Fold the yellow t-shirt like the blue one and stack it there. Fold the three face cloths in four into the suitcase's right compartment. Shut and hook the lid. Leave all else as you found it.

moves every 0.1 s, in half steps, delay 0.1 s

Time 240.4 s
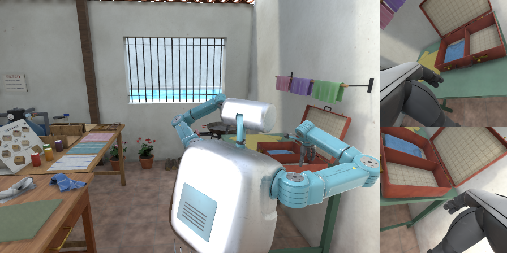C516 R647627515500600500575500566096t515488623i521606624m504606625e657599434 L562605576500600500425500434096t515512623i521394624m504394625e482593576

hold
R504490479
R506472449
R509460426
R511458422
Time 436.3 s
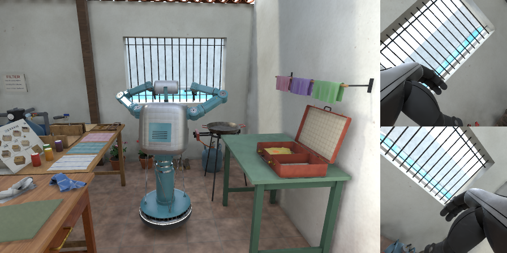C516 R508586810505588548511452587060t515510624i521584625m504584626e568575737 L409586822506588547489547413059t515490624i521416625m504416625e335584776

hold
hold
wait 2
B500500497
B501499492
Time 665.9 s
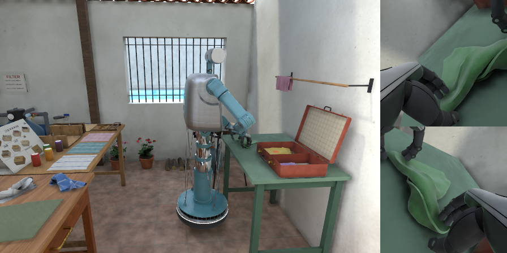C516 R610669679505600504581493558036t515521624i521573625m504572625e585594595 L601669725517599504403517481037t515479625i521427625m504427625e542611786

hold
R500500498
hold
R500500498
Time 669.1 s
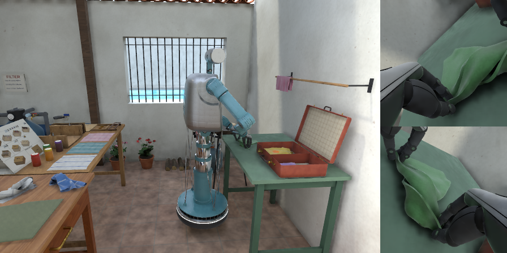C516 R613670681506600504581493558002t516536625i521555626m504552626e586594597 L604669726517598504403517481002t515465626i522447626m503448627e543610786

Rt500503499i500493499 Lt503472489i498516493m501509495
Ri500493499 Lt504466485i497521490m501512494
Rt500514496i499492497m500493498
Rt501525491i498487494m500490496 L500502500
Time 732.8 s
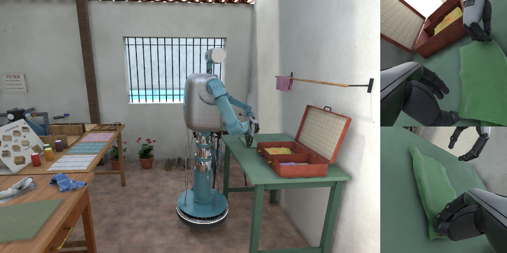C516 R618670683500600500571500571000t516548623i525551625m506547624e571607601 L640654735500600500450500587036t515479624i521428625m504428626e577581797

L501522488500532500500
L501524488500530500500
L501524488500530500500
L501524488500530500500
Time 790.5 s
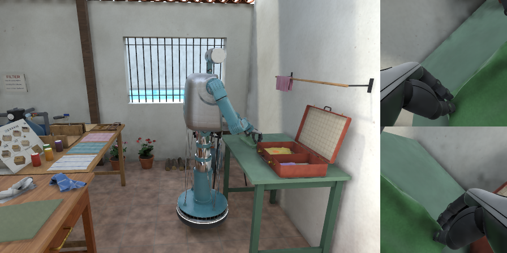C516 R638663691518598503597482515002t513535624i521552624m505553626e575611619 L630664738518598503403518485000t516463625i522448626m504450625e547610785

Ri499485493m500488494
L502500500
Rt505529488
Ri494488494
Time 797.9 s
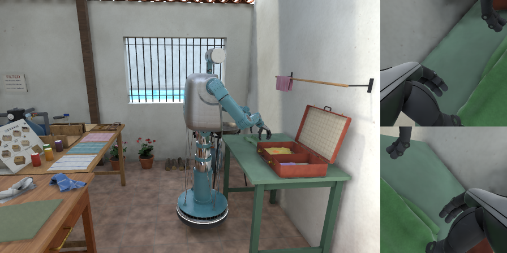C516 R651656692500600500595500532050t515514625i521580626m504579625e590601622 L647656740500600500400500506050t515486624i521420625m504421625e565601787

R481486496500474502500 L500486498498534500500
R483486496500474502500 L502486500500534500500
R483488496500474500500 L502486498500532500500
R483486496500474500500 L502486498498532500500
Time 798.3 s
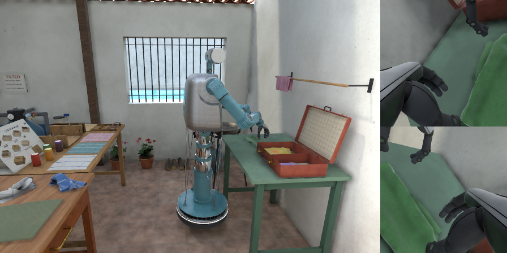C516 R647653691500600500587500549050t515514625i521580626m504579625e590599616 L647653739500600500405500531050t515486624i521420625m504421625e567596792

R483486496500476500500 L500486498498534500500
R483486496500474502500 L500486500500534500500
R483486496500474502500 L502484498500532500500
R485486496500476500500e511480478 L502486498500530500500
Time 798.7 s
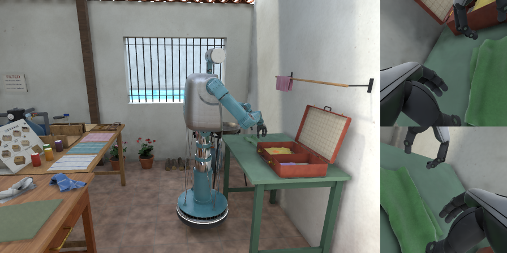C516 R644650691500600500576500565050t515514625i521580626m504579625e591597610 L647650739501600500415501553050t515486624i521420625m504421625e569592795

R490492499500486500500 L500492500500520502500
hold
hold
hold
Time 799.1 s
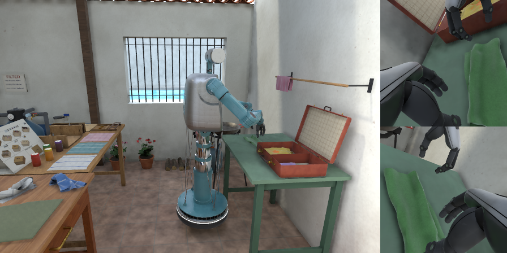C516 R641649690500600500568500573050t515514625i521580626m504579625e593594608 L647648739500600500424500565050t515486624i521420625m504421625e571589796

R495502505500486500500t500495500i500505500m500506500 L501502494500506500500t500505500i500495500m500495500
R489506511500472500500t500491500i500509500m500509500 L501506488500512500500t500509500i500491500m500491500e510494497
R486508514502466500500 L500508484500516500500
R484508516502466500500 L500508484500516500500
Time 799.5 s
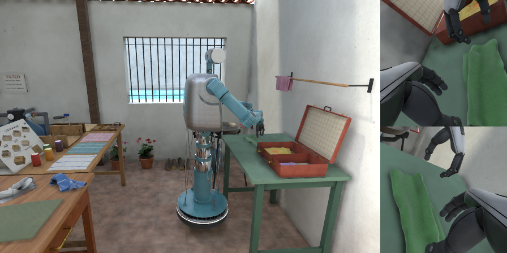C516 R640649691500600500561500579060t515510625i521584626m504584626e594593608 L647649737500600500426500568059t515490624i521416625m504416625e572588795

R486508514500466500500 L500508486500516500500
R486506514500466500500 L498508486500516500500
R486506514500468500500 L498508486500516500500
R486508514500468502500 L500508486500516500500
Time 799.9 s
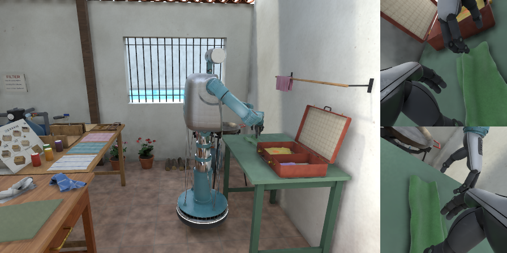C516 R637651695500600500539500592068t515505625i521588626m504588625e596591609 L647651734500600500435500576067t515494624i521412625m504412625e575588793

R486508514500466502500 L500508486500516500500
R484508514500466500500 L500508484500516500500
R486506514500466500500 L500508486500516500500
R486510518500466500500 L500508482500516500500
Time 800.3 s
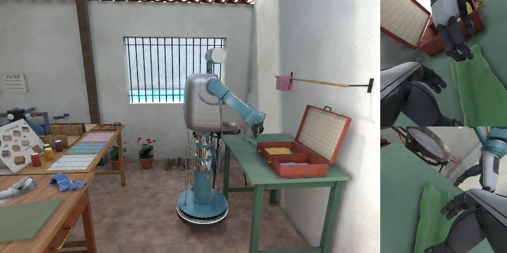C516 R634652698500600500516500599068t515505625i521588626m504588625e599589612 L647652731500600500445500583067t515494624i521412625m504412625e577589790

R488520534500466500500 L504520467500524500500
R490534548500466500500 L508534449500532500500
R491540556500466500500 L511540440500534500500
R492542553500466500500 L509542442500532500500
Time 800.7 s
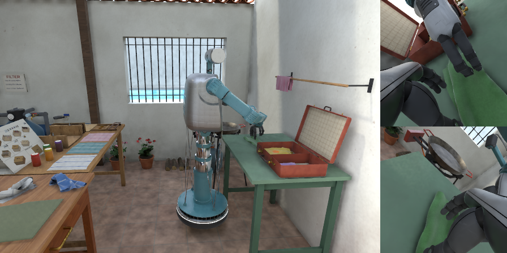C516 R632657704500600501491499600068t515505625i521588626m504588625e600590622 L647657724500600500460500592067t515494624i521412625m504412625e581590782

R494546535500478498500 L506548463500520500500
R496552513 L500552486500508498500
R500536500 L498536500
R502512500
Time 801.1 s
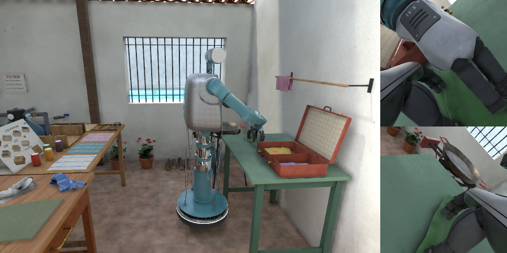C516 R630667712500600500475500597068t515505625i521588626m504588625e599593638 L648667716500600500475500597067t515494624i521412625m504412625e585593768

hold
Lt501501500
L500502500
R500504500 L500504500i499500500
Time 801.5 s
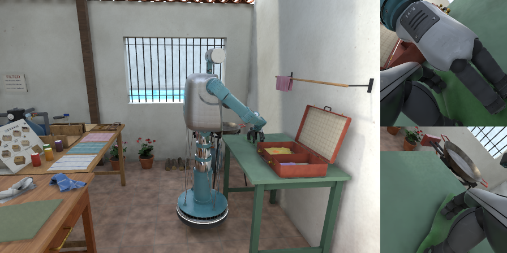C516 R630668712500600500475500597068t515505625i521588626m504588625e598593638 L648668716500600500475500597068t515494624i521412625m504412625e585593768

R500506500
R500506500 L500504500
R500506500
R500508500 L500504500
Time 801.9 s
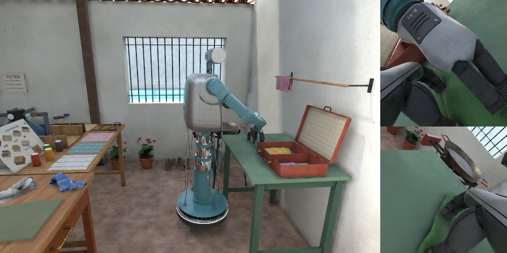C516 R630669712500600500475500597068t515505625i521588626m504588625e598594639 L648668716500600500475500597068t515495624i521412625m504412625e585593767

R500508500
Rm500501500 L500504502t500500501
Rt500501500 Li501500501
Rt500502500i500499500m500499500 L500504500
Rt500506500i500496500m500497500 Lt499501500
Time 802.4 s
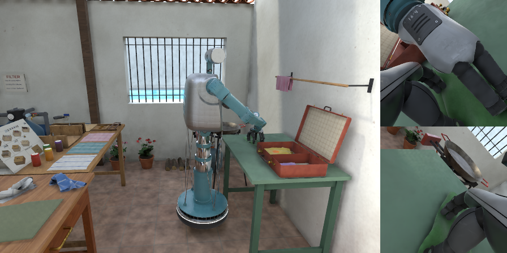C516 R630670712500600501475500597068t515505625i521588626m504588625e598594640 L648669716501600500475500597067t516494625i521412626m504412625e585593767

Rt500508500i500494500 Lt499499500i500502500m500501500
R500506498m500497500 Lt499492500i500505500m500503500
Rt500504500m500497500 Lt500485499i500510499m500506499
Rt501509500i499494500m500494500 L500504502t501477497i499515499m500509499
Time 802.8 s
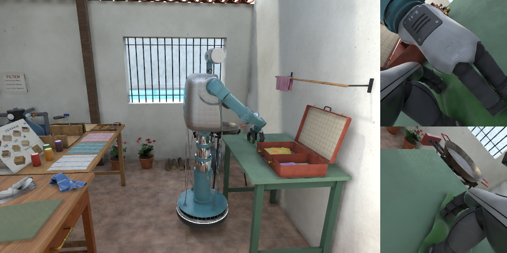C516 R630670712500600501475500597060t515509625i521584626m504585625e598594640 L648669716501600500475500597062t515491625i521415626m504414625e585594767

Rt501519498i499488499m500491499 Lt501475495i499518497m500511498
Rt502528495i499482497m500489498 L500506500t501477494i500519496m500514498
Rt502526494i500482497m500488499 Lt501482495i500516497m500513499
Rt502519495i500485497m500488499 Lt501487496i500512497m500511499
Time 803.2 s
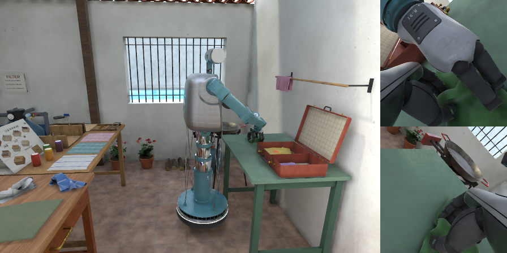C516 R630670712500600500475500597026t516531622i520569624m504574623e598594640 L648669716501600500475500597018t516465621i521434623m504429623e585594767

R500504498t501513496i500488497m500490499 Lt501488496i500512497m500508499
R500506498t501512496i500488497m500491499 L500504502t501487496i500513497m500507499
Rt501513496i500488497m500492499 Li499513497m500506499
R500506498t502514496i499488497m500492499 L500506500t501486495i499514496m500507499
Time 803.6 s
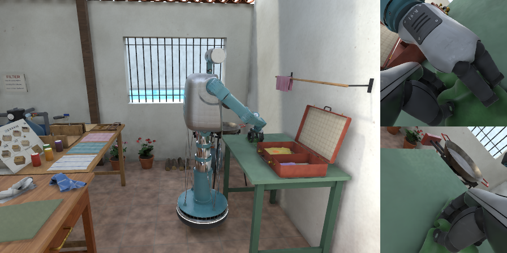C516 R630670712500600501475499597012t516537621i521563623m504565623e597594640 L648669716501600500474501597011t517463621i521436624m504436623e585594767

Rt502515494i499487496m500492498 Lt501484495i499515496m500508499
Rt502517494i499486496m501491498 L500504502t501484494i500515495m501508498
R501508496 Lt501483494i500516495
Ri500486495 Lt501482493m501508497
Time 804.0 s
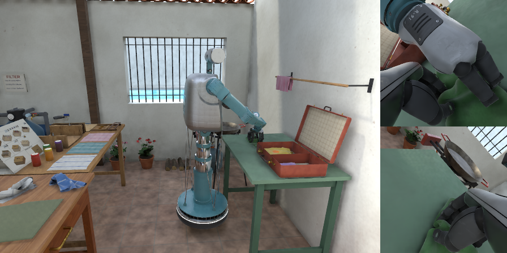C516 R630670712500600501475499597010t516537622i520561624m504563624e597594640 L648669716501600499475501597010t517463622i521437624m504438624e585594766

R500508496t502519493i500485495m500491497 Li499516495m500508497
hold
Rm500490497 Lt501481493i499517494m500508497
Ri499485494 Lm500509497
Rt502520492i499484494
R501508496m500490497 Lt501480492i498517494
hold
Lm501509496
R499506494t502521492 Li499518494
hold
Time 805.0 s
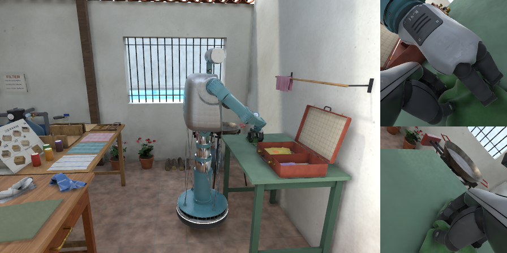C516 R630670713500600501475499597009t516536622i522560625m504561625e597594640 L648669716501600499475501597009t517463622i521438625m504440625e585594766

R501508496m501490496
Ri498484494 Lm500510496
L498506502t501479491
L498506502i498518493
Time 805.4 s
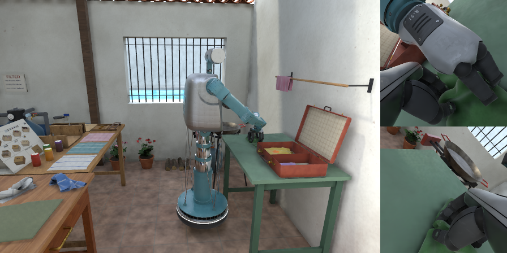C516 R630670712500600501475499597009t516537622i521560625m504561625e597594640 L649669716501600499474501597009t518463622i522439625m505440625e585594766

Ri500483493
Lt501478491
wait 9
R500504496 L499504504
R499498494 L500500504
